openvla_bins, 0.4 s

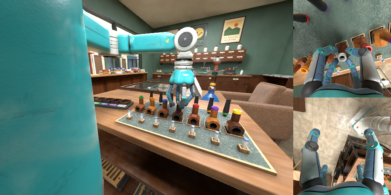R 382 -1 -218, 0 96 29, -53 -25 81, 126, tips 0 -73 123, 72 0 123, 0 72 123, -72 0 123. L 128 22 383, 0 96 28, 100 2 -9, 31, tips 0 22 123, 22 0 123, 0 -22 123, -22 0 123. Base. Head 58 16. Camera 1065, 0 -96 -28

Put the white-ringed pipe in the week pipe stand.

128 128 128 128 128 128 255 128 128 128 128 128 128 128 128 128 128 128 128 128 130 129 128 128 128 59 128 126 127 127 128 128 128 130 128 129 128 128 128 128 128 128 128
